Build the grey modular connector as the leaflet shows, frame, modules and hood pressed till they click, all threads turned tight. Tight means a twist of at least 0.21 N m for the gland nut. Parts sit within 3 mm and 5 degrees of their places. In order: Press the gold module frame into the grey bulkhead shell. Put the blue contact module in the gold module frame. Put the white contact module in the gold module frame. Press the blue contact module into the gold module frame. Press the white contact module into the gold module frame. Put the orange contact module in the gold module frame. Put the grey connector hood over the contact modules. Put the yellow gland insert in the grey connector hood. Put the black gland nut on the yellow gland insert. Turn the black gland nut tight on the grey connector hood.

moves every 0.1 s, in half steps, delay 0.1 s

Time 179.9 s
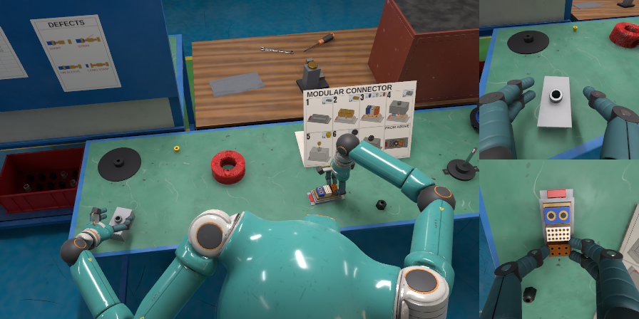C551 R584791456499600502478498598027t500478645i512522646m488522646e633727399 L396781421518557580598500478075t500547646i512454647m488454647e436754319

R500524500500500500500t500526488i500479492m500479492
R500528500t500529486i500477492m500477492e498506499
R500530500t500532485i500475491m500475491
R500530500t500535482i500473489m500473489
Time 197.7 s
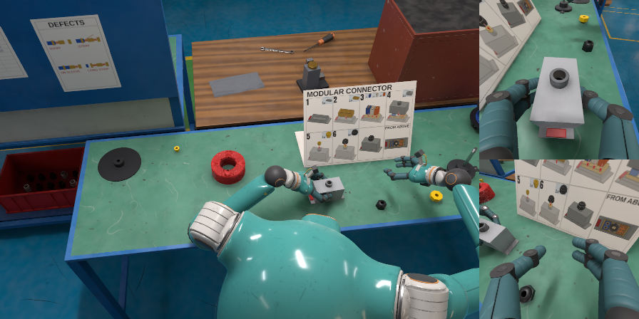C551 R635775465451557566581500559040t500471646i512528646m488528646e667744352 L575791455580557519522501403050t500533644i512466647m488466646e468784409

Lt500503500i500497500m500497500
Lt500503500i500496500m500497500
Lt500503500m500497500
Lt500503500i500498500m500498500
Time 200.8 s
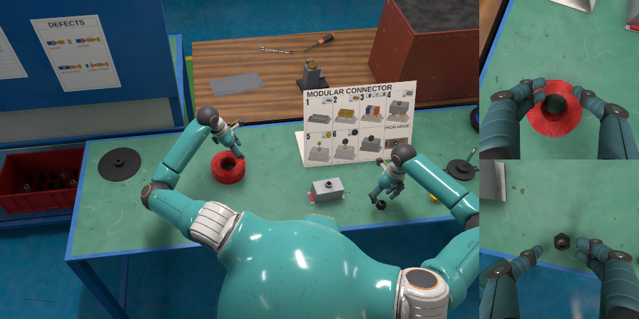C551 R624789443500600501591500541050t500466646i512533646m488533646e659728377 L495775488538591516537501407041t500530645i512472647m488472647e435753422

L403508541495500515500e483466508
L405512541494500518500e486466509
L405512541494500518500e493466514
L404516539494502518500e497466515
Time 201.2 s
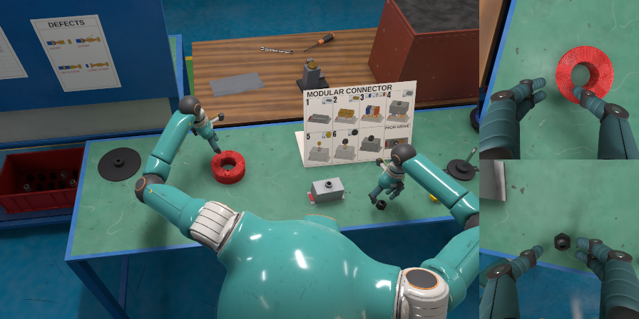C551 R624789443500600500591500541050t500466646i512533646m488533646e659728377 L473777497526596511536501407041t500530645i512472647m488472647e431746424

L404518537494502518500e500468516
L406522536494502518500e507472521
L408526536494502518500
L416528534496502517500
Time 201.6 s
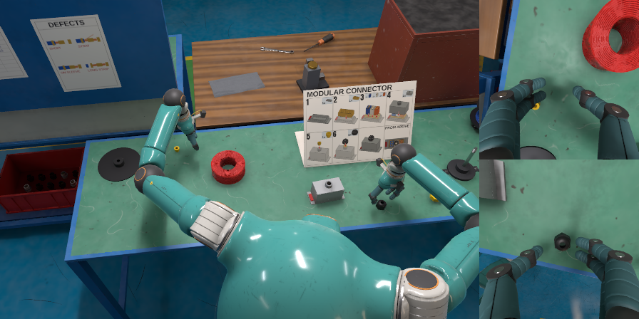C551 R624789443499600500591500541050t500466646i512533646m488533646e659728377 L452781504514599505535500406041t500530645i512472647m488472647e432739428

L426532527496500517500
L447530520495500515500
L466526512497500513500
L483520506498500509500
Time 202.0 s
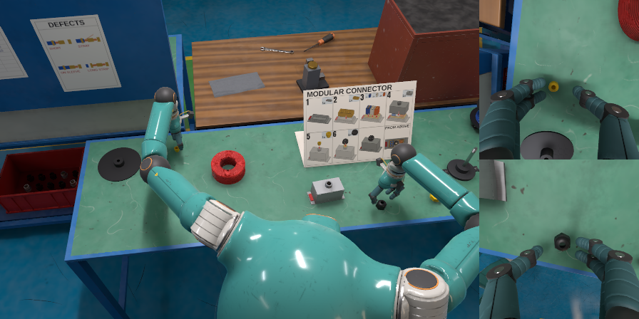C551 R624789443500600500591500541050t500466646i512533646m488533646e659728377 L437788509503600501534500406041t500530645i512472647m488472647e436735434

L495510503
hold
L500502500
hold
hold
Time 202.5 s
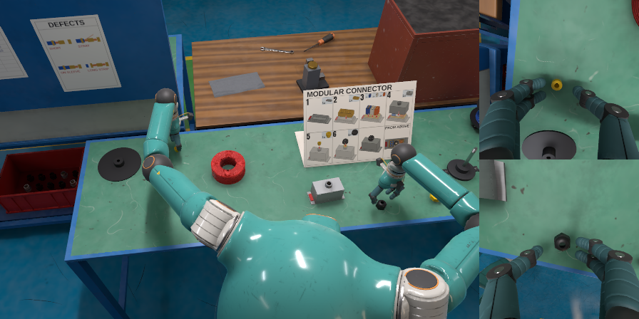C551 R624789443499600500591500541050t500466646i512533646m488533646e659728377 L436790510500600500534500406041t500530645i512472647m488472647e438735435

hold
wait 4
L494514499499500502500
L490528500
L494532501
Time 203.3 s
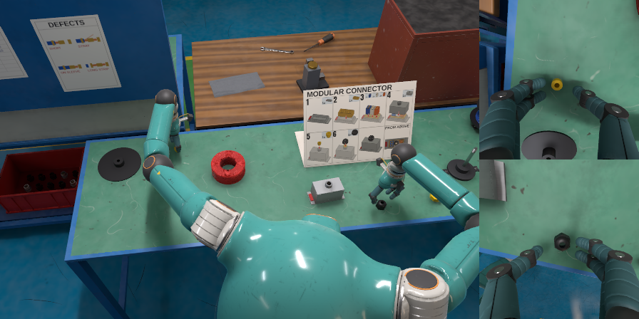C551 R624789443499600500591500541050t500466646i512533646m488533646e659728377 L435792510499600500534500406041t500530645i512472647m488472647e438735435

L498528500
R502498500 L500518500
hold
L500500500
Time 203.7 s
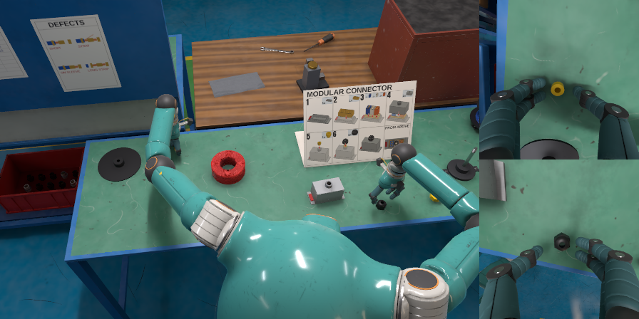C551 R624789443500600500591500541050t500466646i512533646m488533646e659728377 L434797510499600500534500406041t500530645i512472647m488472647e439737436

Lt500496500i500504500m500504500
Lt500488500i500512500m500512500
Lt500488500i500512500m500512500
Lt500488500i500512500m500512500
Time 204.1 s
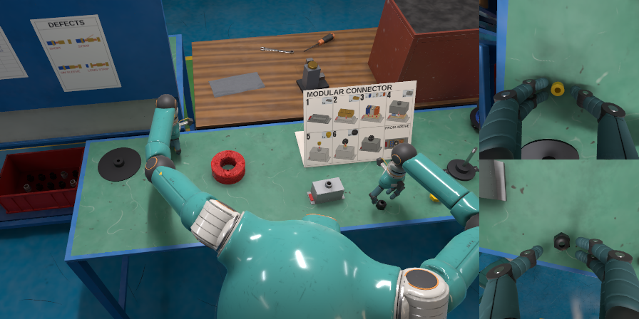C551 R624789443499600500591500541050t500466646i512533646m488533646e659728377 L434797510499600500534500406027t500523646i512478647m488478647e439737435

Lt500497499i500503499m500503499
Lt500498500i500503500m500503500
Lt500497499i500502499m500503499
Lt500493497i500506498m500506498
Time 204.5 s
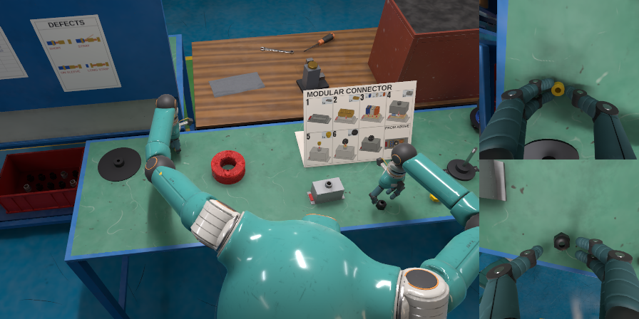C551 R624789443499600500591500541050t500466646i512533646m488533646e659728377 L434797510499600500534500406015t500517645i512485647m488485647e439737435

Lt500489496i500508497m500508497
Li500508497m500508497
Li500507498m500508497
Lm500509497
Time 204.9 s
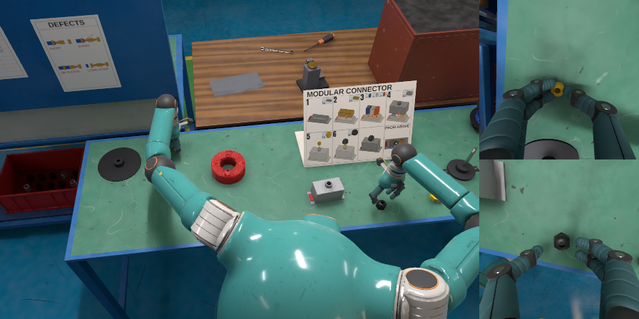C551 R624789443499600500591500541050t500466646i512533646m488533646e659728377 L434797510499600500534500406011t500514645i512487646m488486646e439737435

hold
hold
L500478500
L505456497
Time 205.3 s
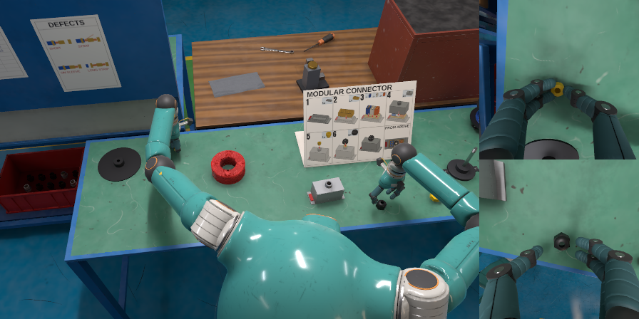C551 R624789443499600500591500541050t500466646i512533646m488533646e659728377 L434796510499600500534500406011t500514645i512487646m488486646e439737435

R500500500 L528442489500502500500e483492490
L554444477e482502486
L573450471500502500500e480496484
L584458466500504500500e480484486
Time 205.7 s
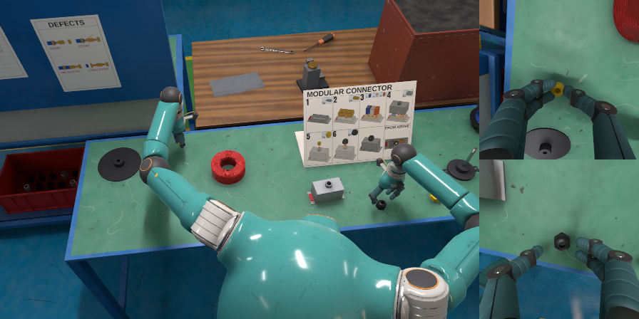C551 R624789443499600500591501541050t500466646i512533646m488533646e659728377 L442784507499600500533500406011t500514645i512487646m488486646e436735433

L592470462e486480493
L594476462e492476500
L594480464498502499500e499480504
L596482463e505482511
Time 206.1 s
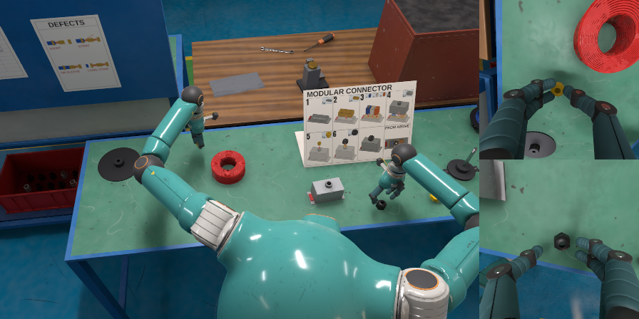C551 R624789443499600500591500541050t500466646i512533646m488533646e659728377 L462778499499600501531501405011t500514645i512487646m488486646e432731431

L596484461498502499500e512488516
L596484461500502498500e517488519
L596484463500502498500e524488523
L596488461500502500500e529490528
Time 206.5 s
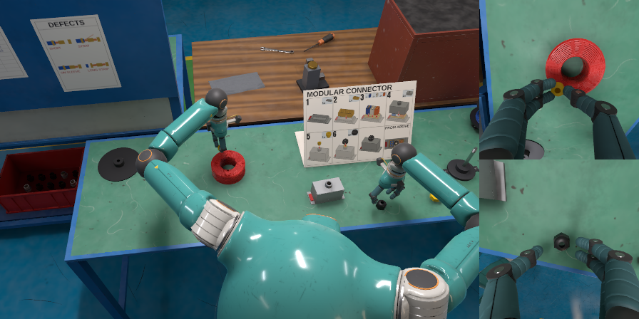C551 R624789444500600500591500541050t500466646i512533646m488533646e659728377 L483774491499600500530501405011t500514645i512487646m488486646e434728435

L596488461500502500500e536492531
L594488464500502498500e540490532
L594488464498502499500e547492532
L594492462498502500500e553492535
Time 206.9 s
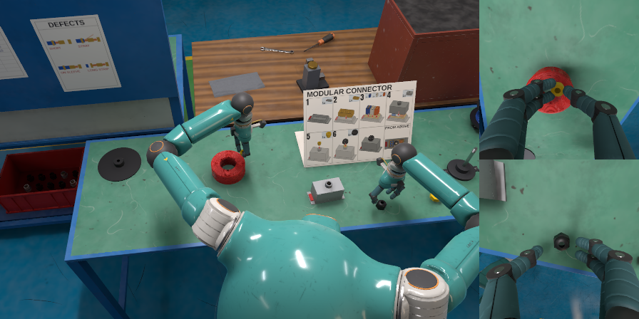C551 R624789444500600500591500541050t500466646i512533646m488533646e659728377 L504772483499600500528501404011t500514645i512487646m488486646e442726441

L598490461500504500500e558492536
L596492463e561488533
L596494463500502498500e565488532
L596492463500502498500e572494528
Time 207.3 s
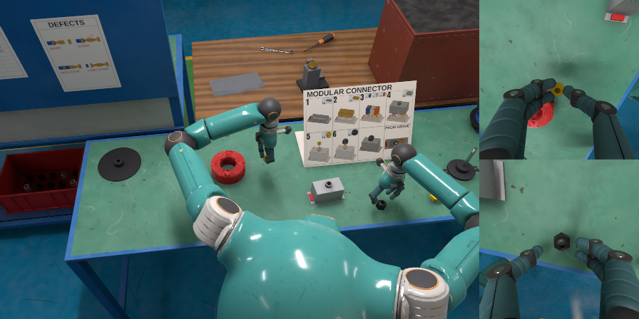C551 R624789443500600500591500541050t500466646i512533646m488533646e659728377 L525770474499600500526501404011t500514645i512487646m488486646e455724449

L596496461e576490527
L596494463500502500500e579488523
L596498461
L596500461500502498500
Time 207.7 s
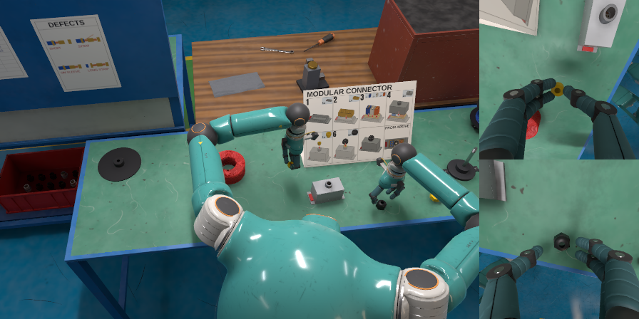C551 R624789443500600500591500541050t500466646i512533646m488533646e659728377 L546769466499600500525500403011t500514645i512487646m488486646e471721455

L594504464500502498500
L592506464500504500500
L584512466
L573518471
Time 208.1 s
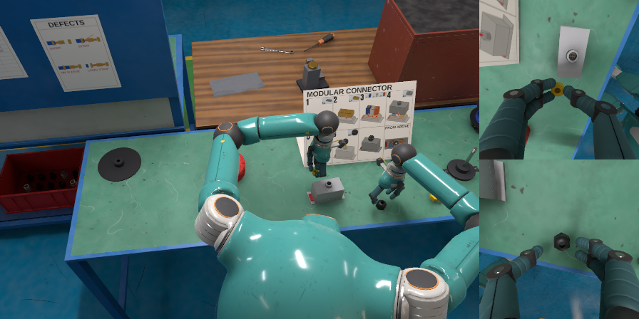C551 R624789443500600500591500541050t500466646i512533646m488533646e659728377 L567770458499600500523500403011t500514645i512487646m488486646e491723456

L551526480500502498500
L530526489
L513520495
L503510497
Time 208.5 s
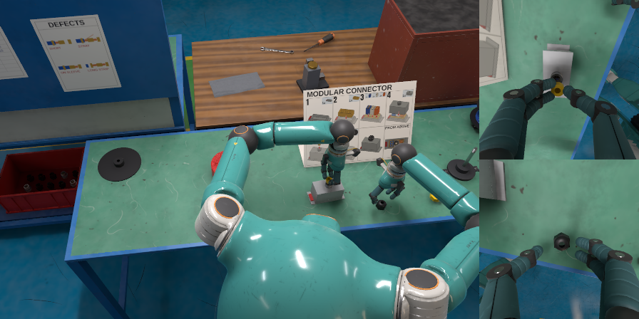C551 R624789443500600500591500541050t500466646i512533646m488533646e659728377 L577775454499600500522500402011t500514645i512487646m488486646e503725454

L500504500
L500502500
hold
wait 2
L503504505506500501500
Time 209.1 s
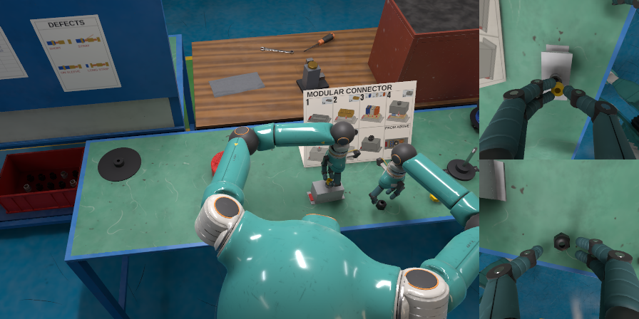C551 R624789443499600500591500541050t500466646i512533646m488533646e659728377 L577776454500600500522500402011t500514645i512487646m488486646e503726454

L506508509513500501500
L505510505
L500510502
L498510500
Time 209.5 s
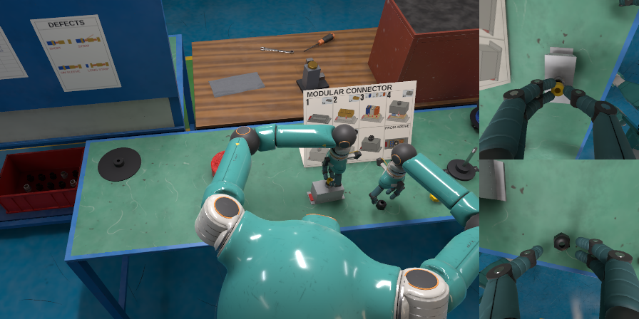C551 R624789443499600500591500541050t500466646i512533646m488533646e659728377 L578777455499600506522506403011t500514645i512487646m488486646e504726454

L500510500t500492497i500506498m500510496
hold
hold
L500500500
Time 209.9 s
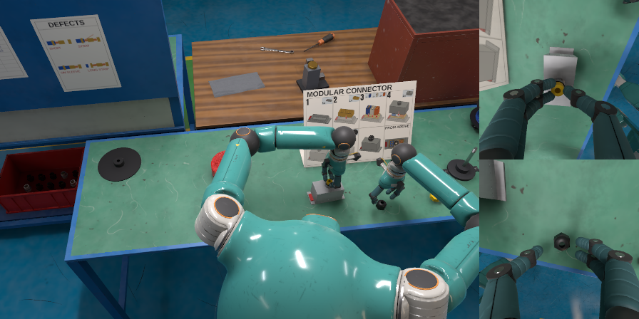C551 R624789443499600500591500541050t500466646i512533646m488533646e659728377 L578779455499600505522506403011t500515645i512487646m488486646e504727454

hold
hold
L500504500
L500506500t500494498i500504499m500507498
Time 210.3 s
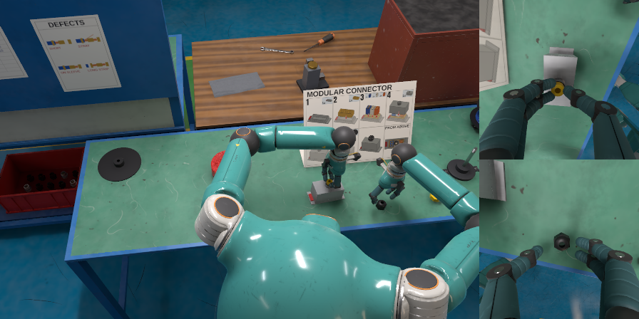C551 R624789443499600500591500541050t500466646i512533646m488533646e659728377 L578779455499600505522506403011t500515645i512487646m488486646e504727454

Lt500498499i500501499m500502499
Lt500501500i500499500m500499500
Lt500502500i500498500m500498500
Lt500503500i500497500m500497500
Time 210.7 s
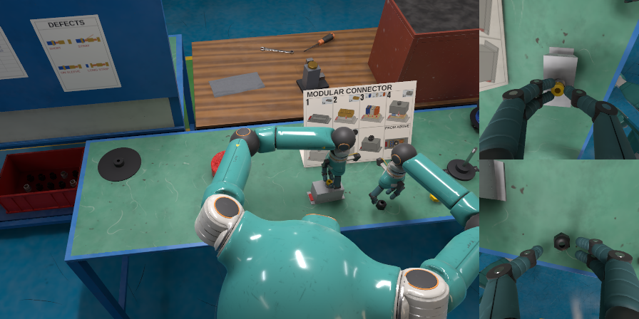C551 R624789443499600500591500541050t500466646i512533646m488533646e659728377 L578780455499600505522506403013t500516645i512486646m488485646e504727454

Lt500504500i500496500m500496500
Lt500506500i500493500m500494500
hold
Lm500497500
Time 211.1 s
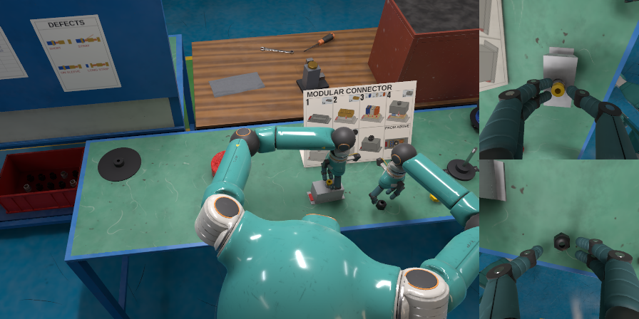C551 R624789443499600500591500541050t500466646i512533646m488533646e659728377 L578780455499600505522506403024t500521645i512481646m488480646e504727454

hold
hold
hold
L500478500
L497456503501500498500
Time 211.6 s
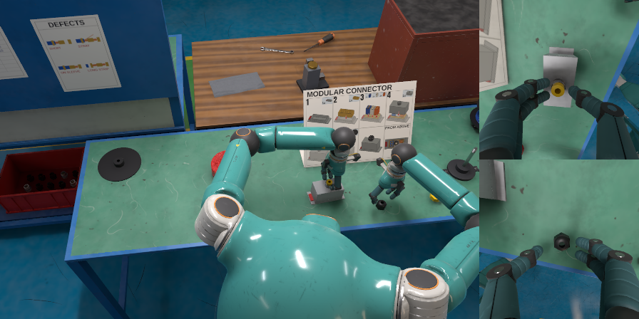C551 R624789443499600500591500541050t500466646i512533646m488533646e659728377 L578780455499600505522505403028t500523645i512478646m488478647e504727454

L489440515503502487500
L478440530505504476500
L464444547505504468500
L454452560504506466500
